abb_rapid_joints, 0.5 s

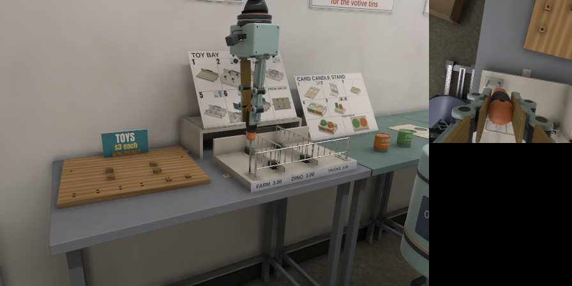R joints 35 21 119 1 40 -37, 532 -344 214, 0 1 -100, 3 -100 -1, 31. Torso joints 126. Base. Camera 1001 392 411, -41 -86 -31, -90 43 0
MoveAbsJ [34.6,21.0,119.3,0.6,39.9,-36.8], vmax, fine, tool0;
g_MoveTo 30.7;
Set_torso [126.5];
Set_base [0.0,0.0,0.0];

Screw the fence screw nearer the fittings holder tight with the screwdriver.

MoveAbsJ [34.5,20.7,120.1,-0.1,39.1,11.2], vmax, fine, tool0;
g_MoveTo 21.9;
